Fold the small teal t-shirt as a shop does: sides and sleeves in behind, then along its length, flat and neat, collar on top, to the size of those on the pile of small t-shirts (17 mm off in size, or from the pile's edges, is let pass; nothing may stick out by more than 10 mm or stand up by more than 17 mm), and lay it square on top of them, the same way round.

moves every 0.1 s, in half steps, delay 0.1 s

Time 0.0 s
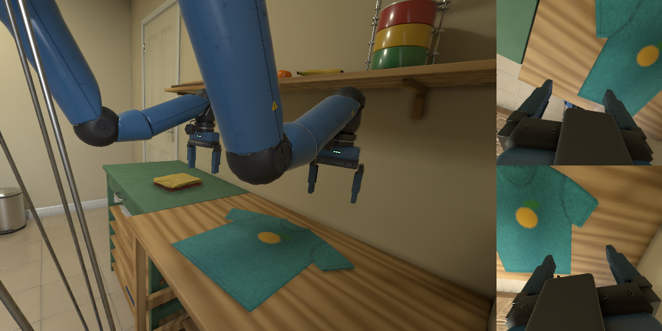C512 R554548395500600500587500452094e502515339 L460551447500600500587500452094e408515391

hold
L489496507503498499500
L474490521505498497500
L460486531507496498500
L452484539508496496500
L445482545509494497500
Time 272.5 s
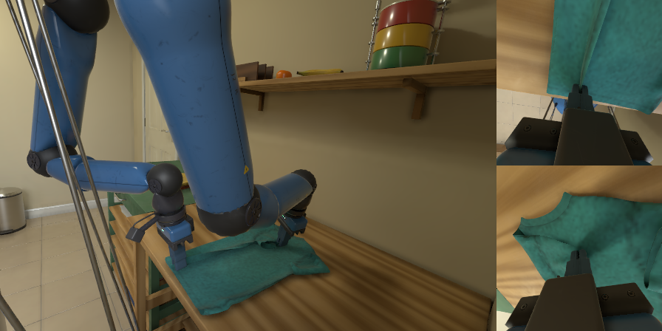C512 R531599422491595530548531418003e493535337 L461598382513599511567500426003e377538395

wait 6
R504500495 L500504500
R507502492 L500506500
R505502491 L501504498
R504500493500500500507 L501504498500500500507
R504500495 L503502499
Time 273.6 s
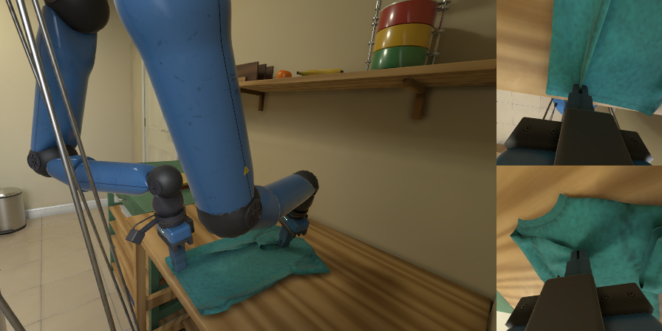C512 R532599420491595530548531418003e493535336 L461599382513599511567500426003e377538395

R504500495500500500519 L503500497500500500518
L503500497
R501498496500500500518 L503498497500500500503
R502490494500498500500 L504494495
R502482494 L506490494
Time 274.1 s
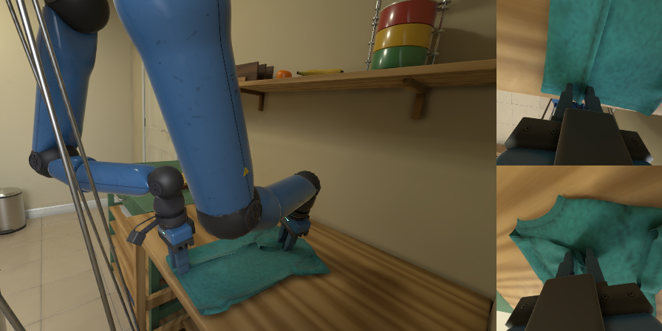C512 R533598418491595530548531418025e493536335 L462599381513599511567500426024e378538395

R502476494500496500500 L506486496
R502472492500494500503 L505482497500500500503
R502472486499494502500 L505478504
R500472481499494502500 L505474510
R497472472500494500500 L505470516
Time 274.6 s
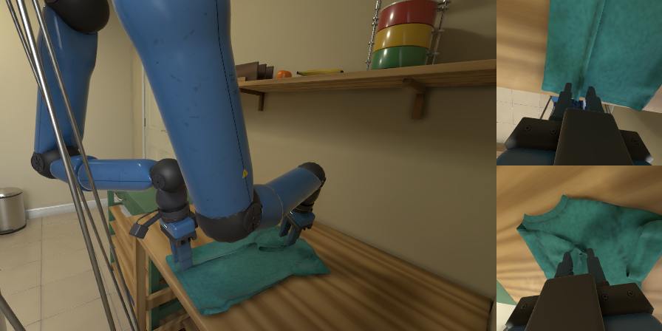C512 R533591415489595530552531420028e493536333 L464593382513599511567500426027e379539395

R493472464502494501503 L506466519
R488472458501496503500 L508468520
R486474453501494503500 L513472519500500500504
R485478449501494503500 L517474518
R483482448501494503503 L521478519501500498505
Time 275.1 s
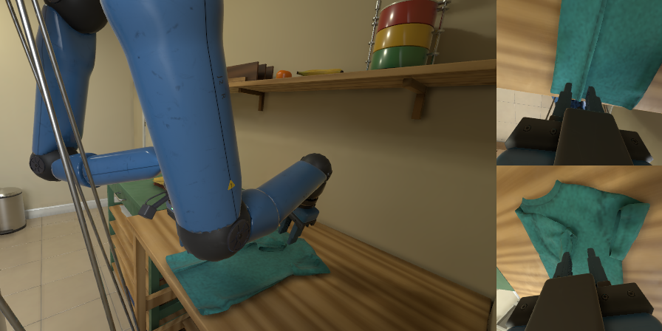C512 R530583403486594531556533424031e488539325 L467585387513599511567500426027e381539392

R481486448499494502500 L525480521503500499500
R479490447499494502500 L526480523
R480496445501494504500 L529482526
R479500443501494504503 L533484528501500498500
R476500439501494504500 L533486528503500497500
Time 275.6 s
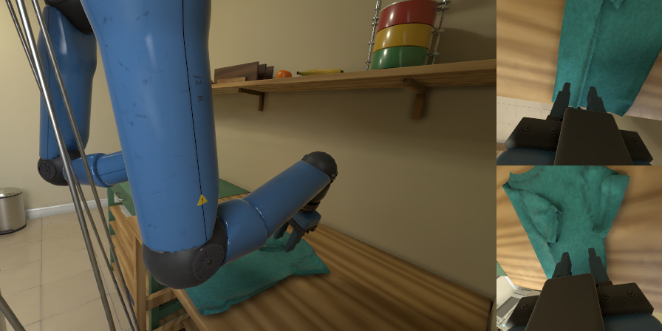C512 R525581388482594530559535427037e480541314 L475580394514598512567499426032e389541389

R473500434501494504500 L535488528503500497503
R470500431500494506500 L536490531
R469500433500496506500 L536492531503500499504
R469502435500496506500 L542492526
R466502438501496504503 L548494522503500499505
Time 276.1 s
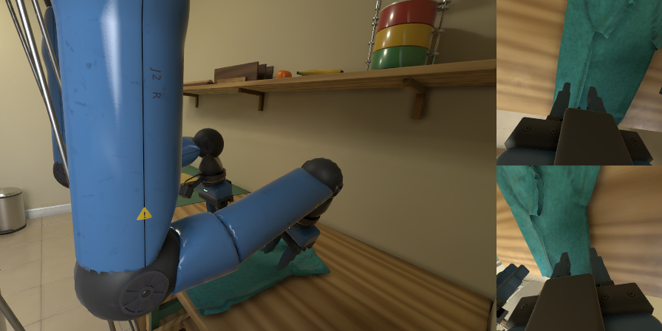C512 R517581370475592530561539431037e469541304 L485577402515598514567500425036e400542389

R463500446501496504500 L556496516
R461500452501498504505 L566496511501500496500
R459504459 L573496507
R457510465500500500507 L577496504503500497500
R456514467502498501500 L576498500
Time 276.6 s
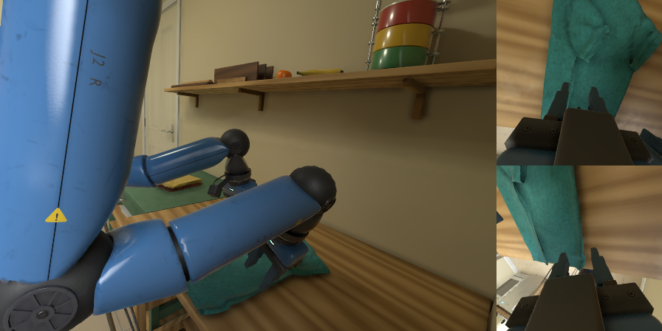C512 R506582357473591531561541432044e455539296 L504577405517597515567500426037e417541390

R457518469 L575498497503500497503
R465516478 L571498496
R475510486499500502500 L564498496501500496500
R488506492 L560498497
L554500497501500498500
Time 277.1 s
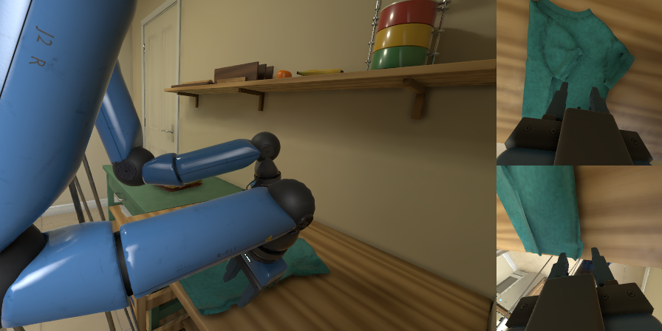C512 R498586351472591531561542433044e446536291 L523576404519597517567500426040e433536390

R500500500 L551502498503500499500
L550504495503500497500
L550504495
L548504495501500498503
L546506494501500498500
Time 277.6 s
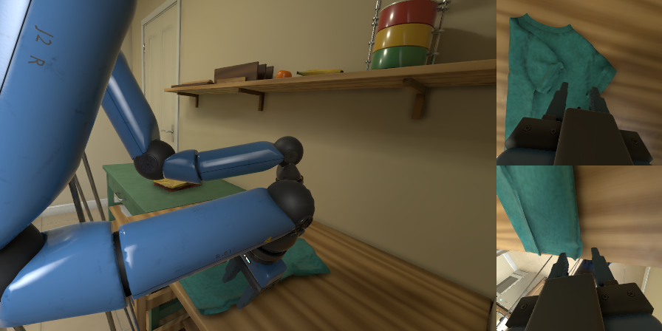C512 R498586351472591531561542433044e446536291 L537578403521596519567500426040e446531390

L544508493
L542508493501500496500
L541510490
L540510488
L535508488503500499500
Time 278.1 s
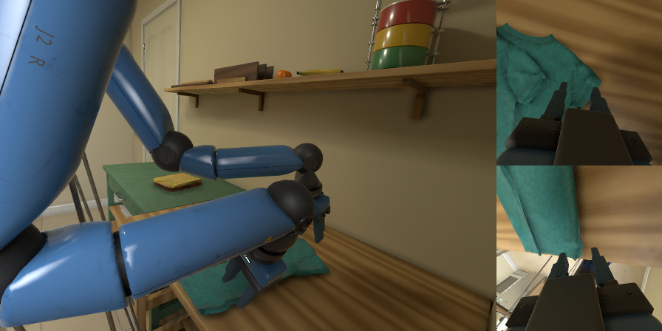C512 R498586351472591531561542433044e446536291 L549580401522596520567500426043e456524389

L519506494
hold
hold
hold
hold
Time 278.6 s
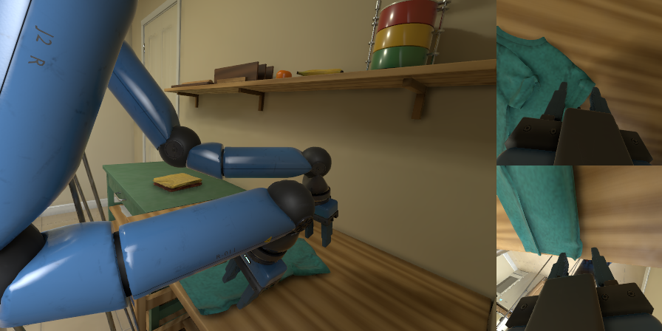C512 R498586351472591531561542433044e446536291 L551581400523595521567500426043e458523388

hold
R500504500 L500504500
R500518500e498518499 L500518500e500518500
R500534500e498536499 L500534500e500536500
R500540500e498544499 L500540500e500544500
R500536500e498540499 L502536501e500542500
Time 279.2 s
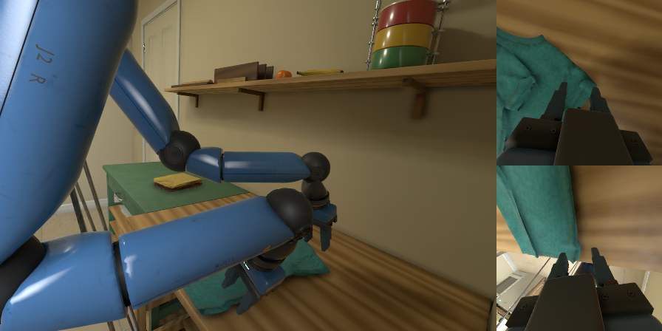C512 R498591351472591531561542433044e446542291 L551587400523595521567500426043e458529388

R500526500e498530499 L500526500e500530500
hold
hold
hold
L500500500
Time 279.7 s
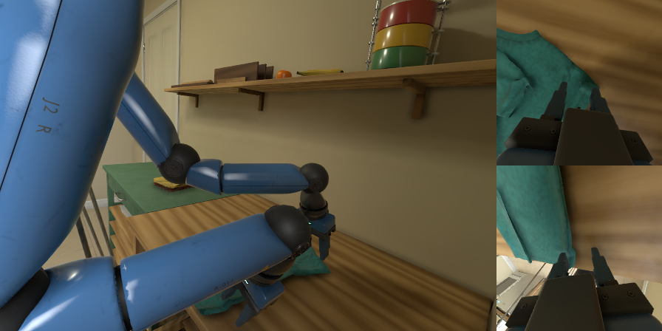C512 R498596351472591531561542433044e446546291 L551591400523595521567500426043e458533388

hold
R496500501497500497500 L502500501499504502500
R487500500489500490500 L504502501498514508500
R480498498480500483500 L506502502496522513497
R478498497477500480500 L506502502495524515500
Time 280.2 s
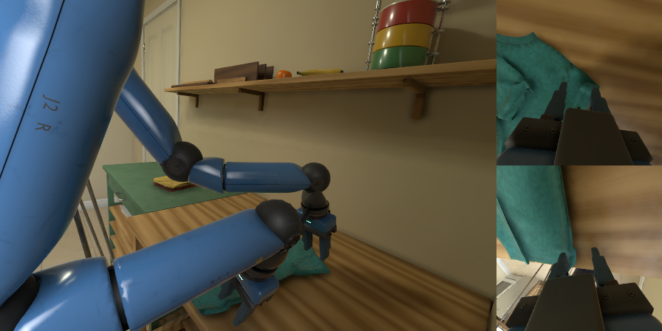C512 R495596351478595523563532429044e447545285 L552592400519597517560502420043e461530389

R480498498479500481497 L506504502497522516500
R484498497483500482497 L506506502498520514500
R486500498484500484500 L506506502496518511497
R487500500487500487500 L504506501497514510500
R489498501490500491500 L502506501498512508500
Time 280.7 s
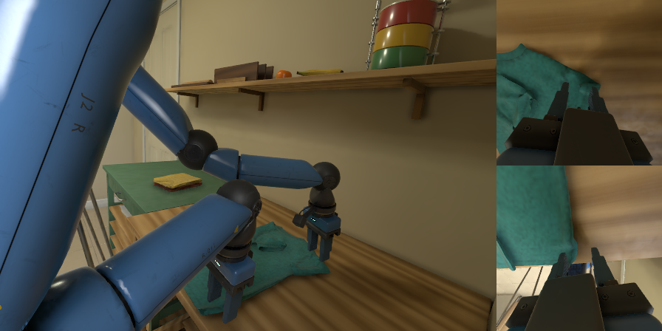C512 R491595350495600507567509426041e457544276 L554593401509599511544506410037e469523391

R492498499492500493500 L502506501498508506500
R494502498 L499508502499504504500
R498504499498500499500 L500508500
R500508500 L500512500
R500514500 L500514500
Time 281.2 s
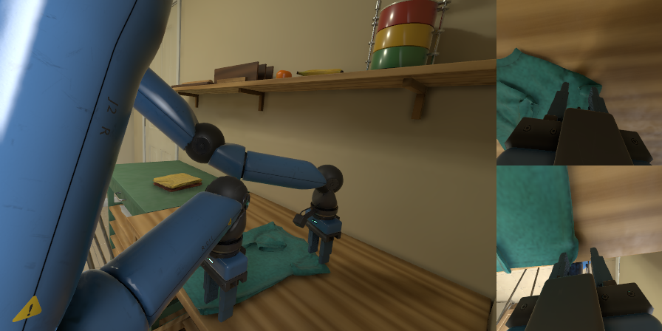C512 R490596350498600503567503426041e460544275 L554596401507599510540506408037e472519392

R498518499 L500516500
R498520499 L500518500
R500518500 L500516500
R500510500
L500502500500500500497
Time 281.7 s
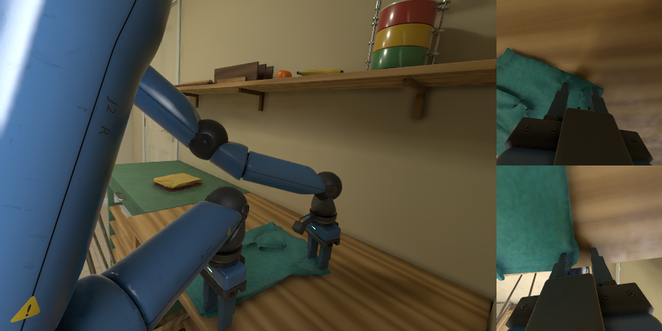C512 R490601350498600503567503426041e460544275 L554600401507599510540506408037e474517392

L498502499
hold
R500500500500500500492 L500502500500500500490
L500502500500500500494
hold
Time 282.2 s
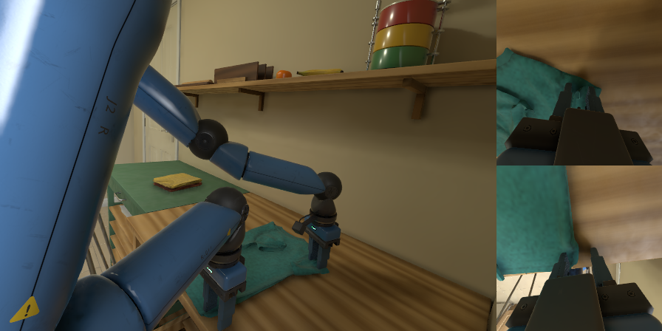C512 R490601350498600503567504426041e460544275 L554600401507599509540506408027e474517392

hold
hold
hold
R500500500500500500493 L501500498502500501493
R497500503 L501502496
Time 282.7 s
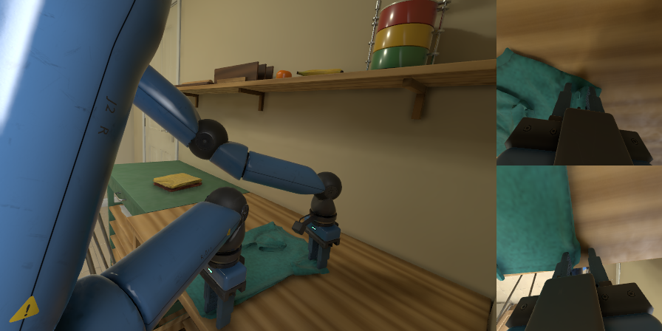C512 R490601350498600503567504426026e460544275 L554600401507599510540506408028e474517392

R496502505500500500493 L502502494500500500486
R496502505 L502502492
R496500507500500500493 L504502493500500500494
R494500506 L504502493
R494502504500500500494 L502502494500500500495
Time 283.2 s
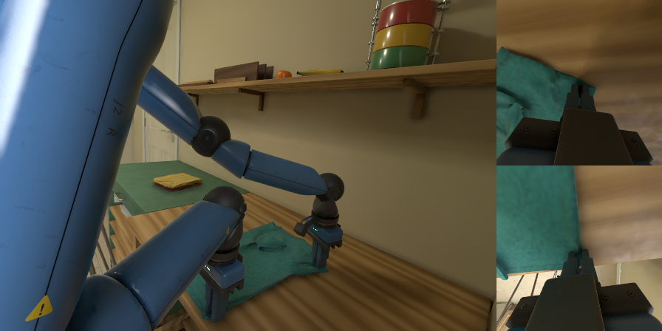C512 R488601352498600503567504426012e462545275 L555600399507599510540506408007e475515391

R496502505500500500494 L502502492
R496502507500500500495 L502500492
R493502508 L502502494
R494502506 L504502495
hold
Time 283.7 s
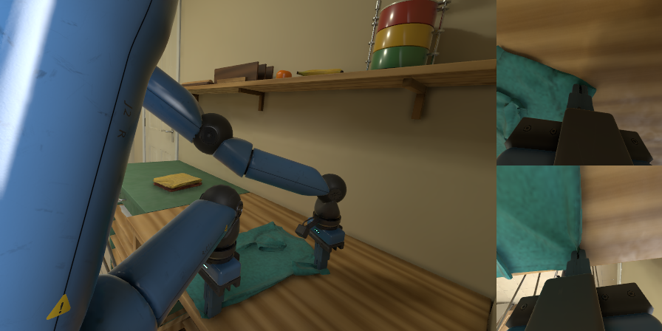C512 R487601353498600503567503426002e464545276 L555600397507599510540506408002e477513390

R499502502
hold
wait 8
L498486499501500498500
R499500502 L494472500499500496500
R499498502 L491466501497498495500
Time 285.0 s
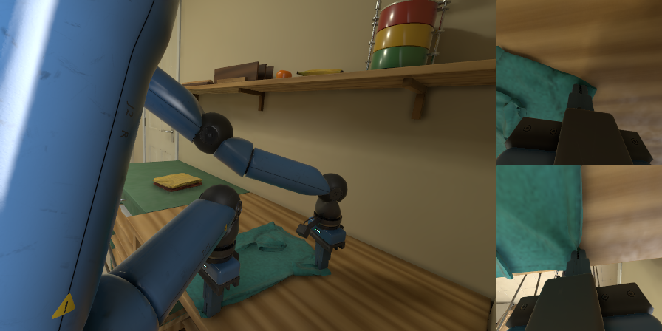C512 R487601353498600503567504426002e464545276 L555598397508599510540506408002e473519390

L491462503
R500496500 L492462504499496496500
R500496500 L492462506499496496500
R499494502 L489460507499494496500
R497490503499500497500 L486458510499492496500
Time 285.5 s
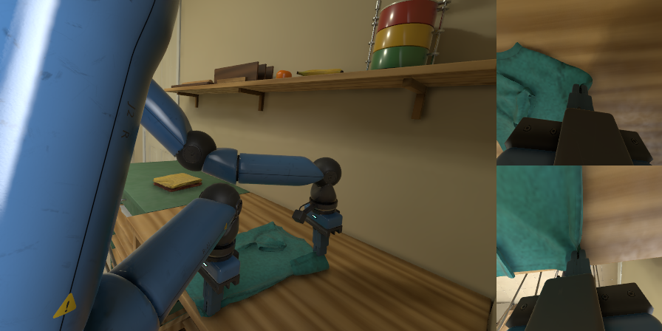C512 R487600354498600503567504426002e464545276 L553588398512599509543503410002e465527391

R494486504499500496500 L483458513499490497500
R494484506499500496500 L482456517499488497500
R496484507499500496500 L479458518499486496500
R494484506499500496500 L479460520499486497500
R491484510502500494500 L478464522498486499500
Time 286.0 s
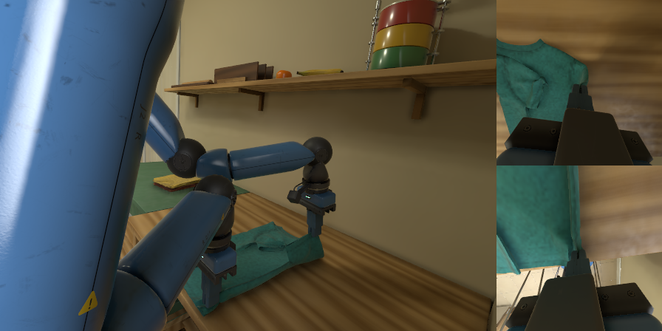C512 R485596355502600502567501426002e468546276 L548576402515598509552500415002e460531392

R490484511504500495500 L478466522496488499500
R487484513503500497500 L475468524498488499500
R487486515506500496500 L472470527499486497500
R487490513506500496500 L474476529499486497500
R488492511503500497500 L474486527496486499500
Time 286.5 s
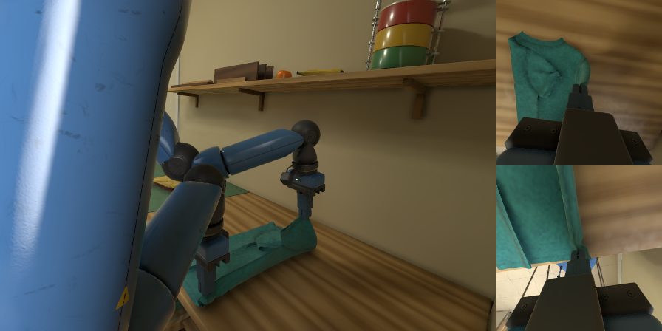C512 R482592359506600506567500425002e472546276 L541567409516598509563497422002e456534395

R490496511503500497500 L474500527496486499500
R492502510 L474510527495486496500
R496504507501500498500 L474522527493488496500
R496504507501500496500 L476530528493488496500
R494506506503500497500 L474536527491486495500
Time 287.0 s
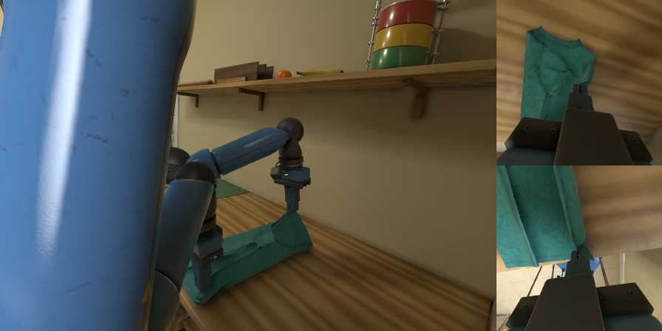C512 R480592361509599508567500425002e474546278 L534569417518598506572491431002e449538399

R494508504 L474538527492486493500
R494508504 L477538526492486493500
R494506504 L477536526494486494500
R496506505 L477534524493488496500
R496506505 L477532524491488495500
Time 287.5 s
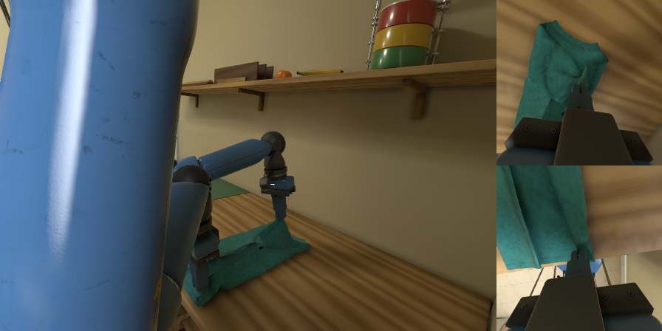C512 R479594363510599509567500425002e475547278 L527580424523597501580482442002e439543401

R494506504 L478530522491488495500
R494508504 L479530520493488496500
R496508505 L481532521492490498500
R496506505 L481532521493490496500
R496506505 L481530519493490496500
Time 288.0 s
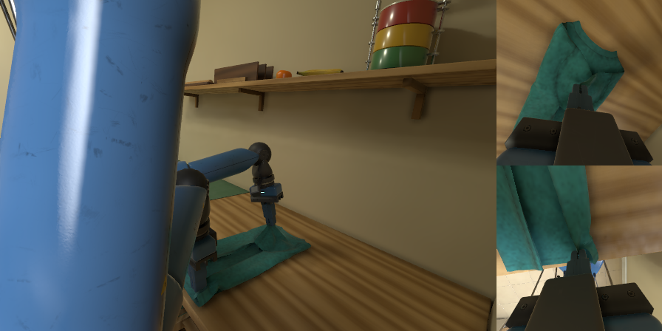C512 R477596364510599509567500425002e476547279 L521588430527596496584475452002e432546402

R494508504 L483530520496492494500
R494510504 L484530518496494494500
R497508503 L484528516496494494500
R499504502 L491518510
hold
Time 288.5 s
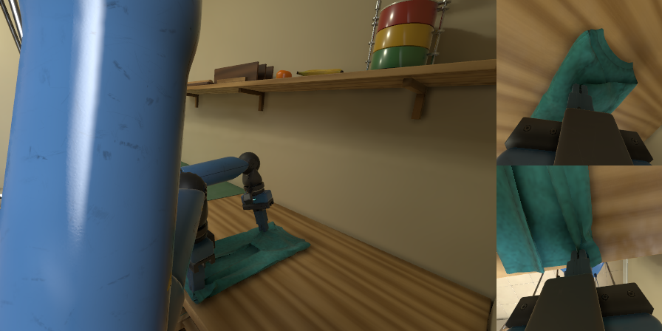C512 R476598365510599509567500425002e476547280 L517597435532595493586468460002e427547402

hold
hold
hold
R497496503505498504500 L499500502
R494492504508498507500 L496502505
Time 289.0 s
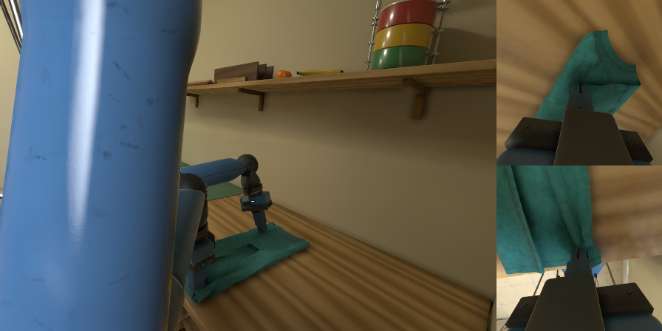C512 R476598365510599510567501426002e476547280 L517597435532595493586468459002e427547402

R492492506510498508500 L496504505
R492496506512498508500 L497502503500500500510
R492500506511498510500 L497500503500500500508
R491502508511498510500 L495500503500500500519
R489502507510498509500
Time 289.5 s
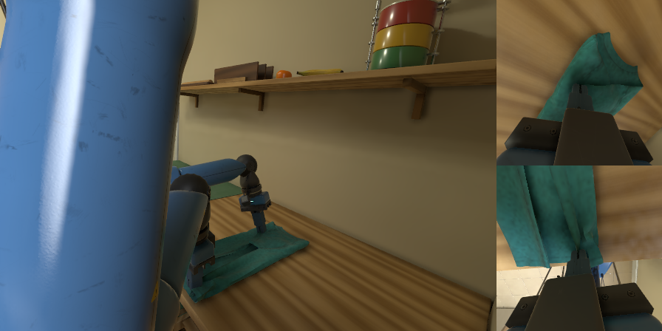C512 R474597367501598520568514428002e475546275 L516597436532595493586468459002e427547402

R490502505510498509500 L497498501500500500519
R492504506508498507500 L495492503499502502500
R494506506505498504500 L493484502501502503507
R494506504503500503500 L494476504503504505500
R497504503503500503500 L494474504503506505500
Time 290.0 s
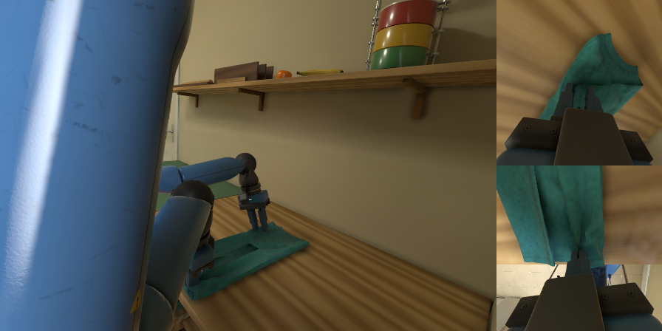C512 R472599369495596526568523430002e474545273 L514595437530595493586470458025e427547402

L493470508503508503500
R498502499 L487472513503510503504
L486470518504514501500
L484470522504518499500
L485468527506520500500
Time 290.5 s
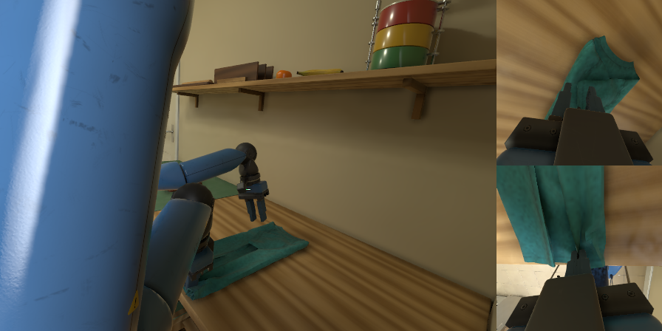C512 R472599369494596527567524430002e473545273 L511587440527596494581474448029e428547404

L482470528506520500504
L482474528505518497500
L485478527505516497500
L487482525504514499500
L487484525503512499504
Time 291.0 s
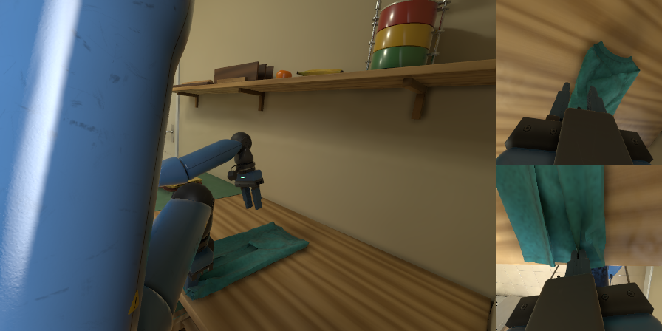C512 R472599369494596527567524430002e473545273 L507580448528596494571476434033e428546407

L489486526501512498500
L491488527503512497500
L493490529503510499500
L493492527503508499500
L495496515
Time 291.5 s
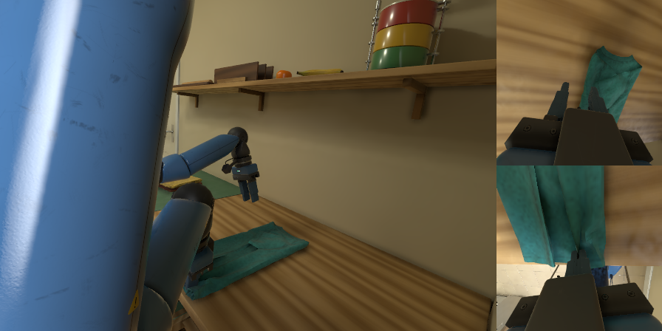C512 R472599369494596527567524430002e473545273 L504576456529596493563476426037e429545411

L499500504500502500503
hold
hold
hold
hold
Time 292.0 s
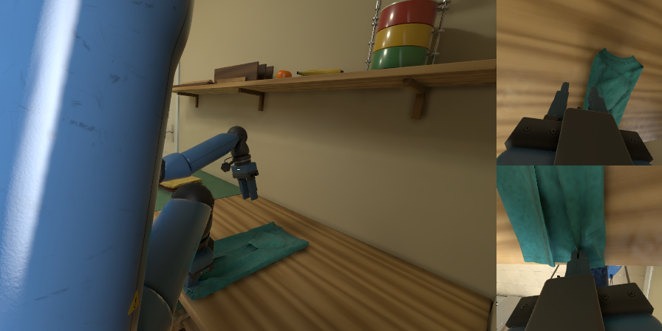C512 R472599369494596527567524430002e473545273 L504576457529595493561476425040e429545412

hold
hold
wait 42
R503492497
R504482493
R505480491
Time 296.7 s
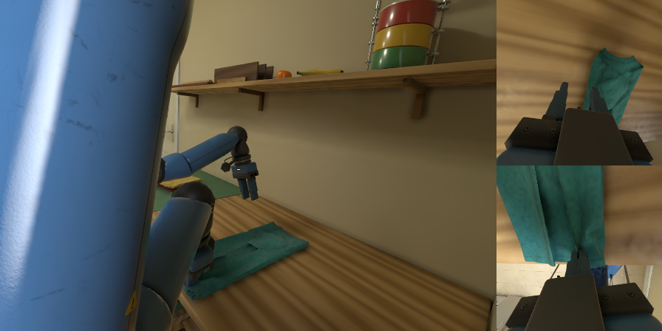C512 R472597368494596527567524430002e473544272 L504576457529595493561476425040e429545412

R507480492
R508480490
R508480488
R511480485
R511480485
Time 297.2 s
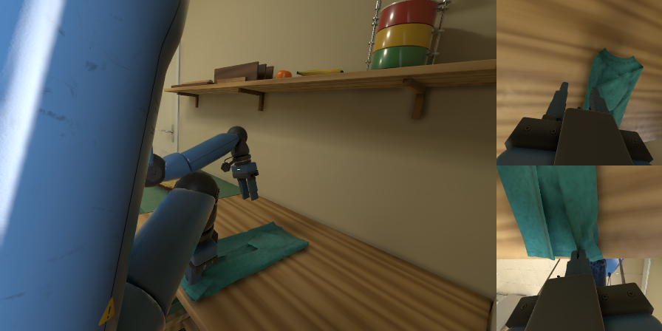C512 R475592365494596527567524430002e470543270 L504576457529595493561476425040e429545412

R507488492
hold
hold
hold
hold
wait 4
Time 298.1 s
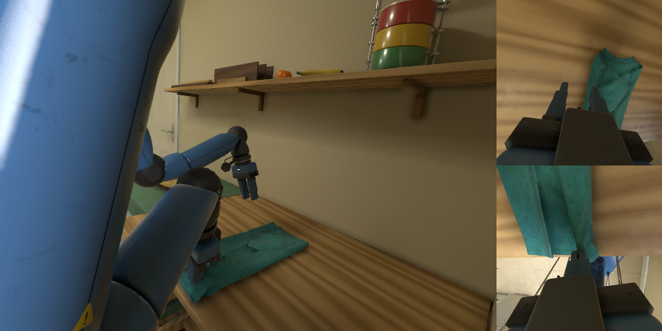C512 R475590364494596527567524430002e469543269 L504576457529595493561476425040e429545412

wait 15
R494504504508498507500
R491508510515498513500
R491510510517498514500
R491510508517496514500
R493512508517496514500
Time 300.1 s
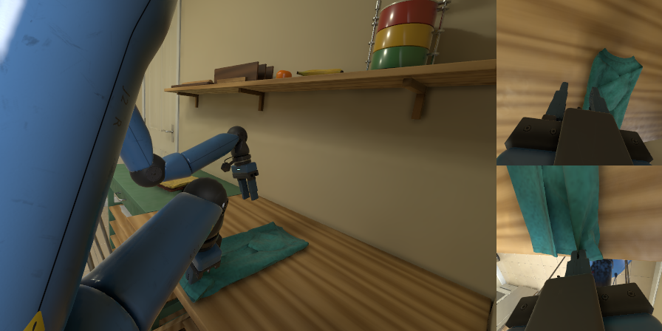C512 R474592366483591538566539435002e464541266 L504576457529595493561476425040e429545412

R494514506515498513500
R494516504513498513500
R496516505513498511500
R499508504508498507500
hold
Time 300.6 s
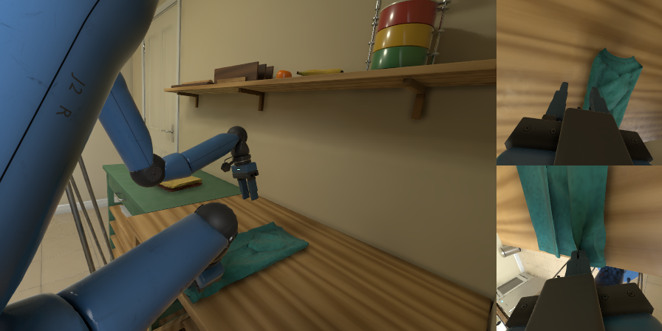C512 R472596367473584548562553442002e456540267 L504576457529595493561476425040e429545412

hold
hold
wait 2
R497506501 L508498501502512501500
R495510503500500500510 L518498504503524503503
R497506503500500500506 L523500506503528503500
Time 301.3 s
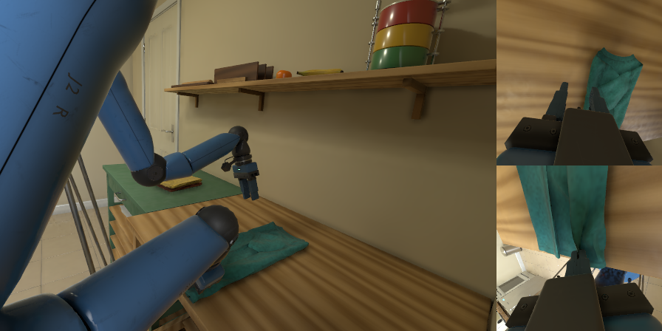C512 R472597368473584547562553442002e457540267 L506576457527596491555477419040e432543413

R499500502500500500512 L524502504503528503505
L522500503503528503500
R500498500500500500514 L520500504503528503500
R501494498 L518500504503528503500
R501490498499500497512 L518500502503528503503
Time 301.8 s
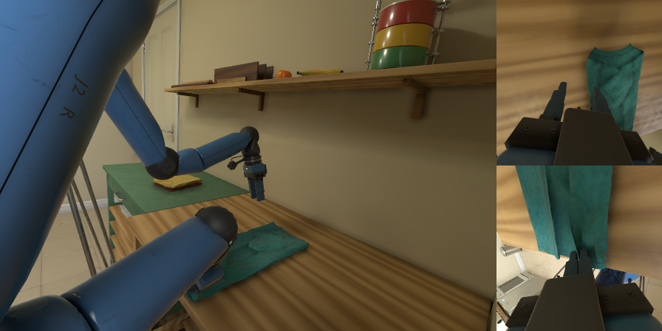C512 R472597368473584547562552442006e457540267 L512577458521597487531481407045e439539417

R503486499497502495500 L518502502503528503500
R505482497498502493514 L518502502506528502500
R503476497499500491500 L518500502506528502500
R506476496497502491504 L517500499504528501503
R509474497495502490500 L517502499504528501500
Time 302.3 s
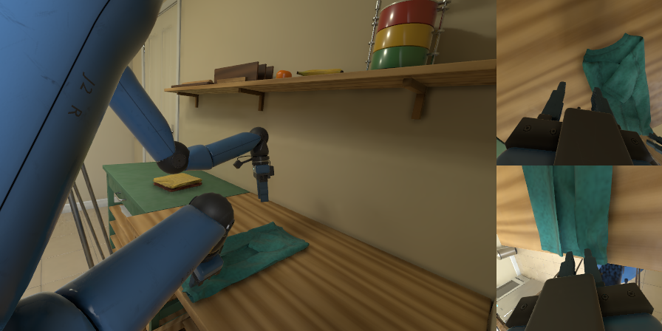C512 R473592367480587546565547440024e460539264 L517577459515598486505485401051e445535420

R513470500495502490505 L515502499504528501500
R522466505493502489500 L515502501504528499500
R529464507494502487506 L515502501506528500504
R532462512492502487500 L515502499506528500500
R535460514492504487505 L515502499504528501500
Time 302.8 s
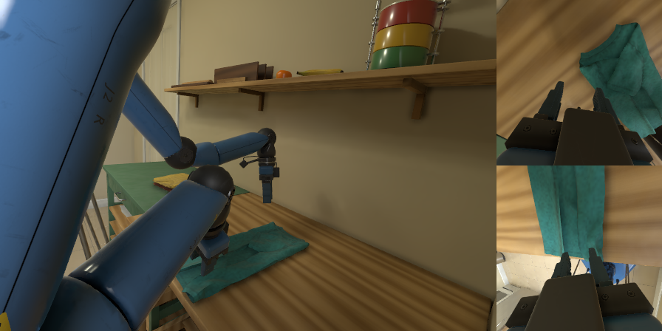C512 R479582369491591540568535436035e463542269 L521578458511599487478490403055e450532421

R537460516494504487500 L513504498504528501500
R536462518493504489505 L513504498504528499503
R537464523493502489500 L513504498504528499500
R538464525493502489505 L513504498504528499500
R540466526494502492500 L513504498505528497500
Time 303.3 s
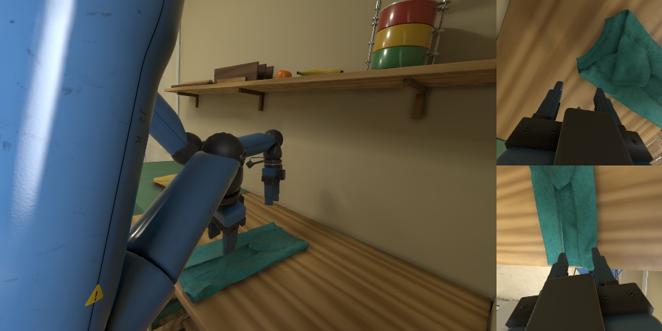C512 R490572374502594535569524432050e467548284 L525579458507599489453493412058e454528422

R543466529494502492505 L511506497505528497504
R546466534494504492500 L512504496505528497500
R547466536494504492505 L512504496504528499500
R548468539496502492500 L512506496504528499500
R548470539497500495500 L509506497505526497500
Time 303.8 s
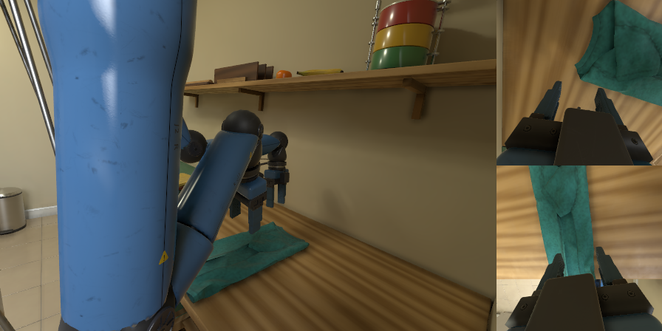C512 R503562384509595530569515429060e473552305 L529581457506599491430498428062e456526421

R530482523497500497500 L505502497503516499500
hold
R500498500
R498498499
hold
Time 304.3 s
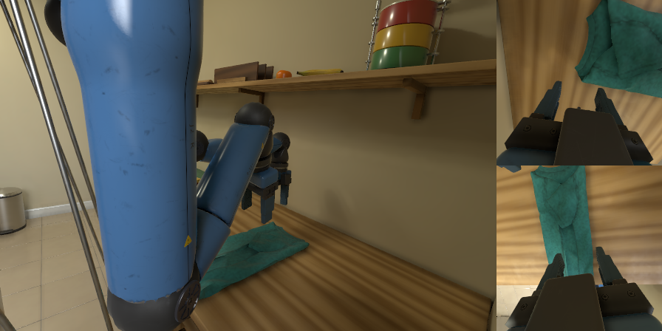C512 R506560387511595529569513429060e475552311 L529581457506599492425499433062e457526421

hold
R517510512496490494500
R534520524492480491500
R539524530490476491500
R539522530490474491500
